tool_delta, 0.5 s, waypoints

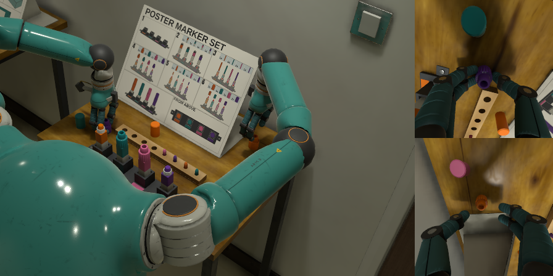R 205 994 1136, -6 100 5, -61 1 -79, 52, tips 0 -35 145, 12 34 146, -12 34 147. L -223 1045 1176, 0 100 0, 39 0 92, 23, tips 0 22 146, 12 -18 147, -12 -18 148. Base. Camera 1069, 5 67 74, 100 -7 0

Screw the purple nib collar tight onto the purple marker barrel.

R500500500t500499500i500500500m500500499 L499500496500500499482t500485494i500510496m500512495 B500500500
